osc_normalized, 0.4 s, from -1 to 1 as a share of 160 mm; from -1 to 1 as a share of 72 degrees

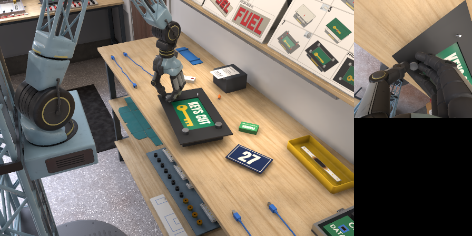R 528 209 81, 0 1 -100, 71 -70 -1, 20, tips 0 -20 175, 30 14 177, 0 23 179, -30 13 176. Camera 98 -1019 869, 29 77 -57, 93 -37 -2

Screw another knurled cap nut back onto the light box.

[0.008, -0.001, -0.002, 0.001, 0.001, -0.577, 0.94, 0.000, -0.026, 0.012, 0.000, 0.009, 0.000, 0.000, 0.008, 0.007, 0.000, 0.007, 0.006]
